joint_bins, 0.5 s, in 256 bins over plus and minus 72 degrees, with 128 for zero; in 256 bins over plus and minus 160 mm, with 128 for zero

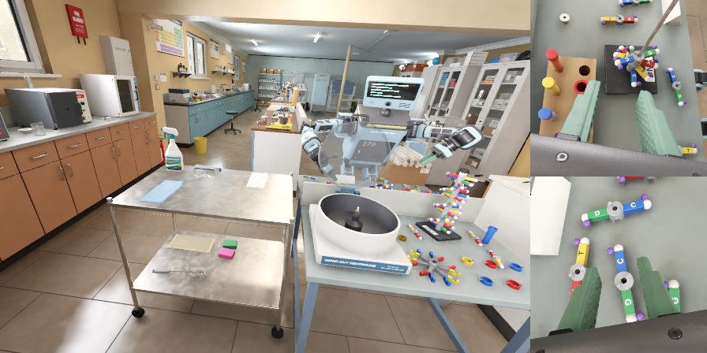R joints 123 64 -112 79 -40 75 -104, 501 -358 79, -16 66 -73, 97 24 0, 36. L joints 130 36 -92 80 -48 72 -60, 572 91 252, -13 -66 -74, -98 18 1, 36. Torso joints 348. Base. Camera 1831 -689 618, -91 -7 -40, -11 99 6

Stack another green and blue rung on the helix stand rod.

117 125 129 125 128 121 122 83 128 128 128 128 128 128 128 83 128 128 128 128
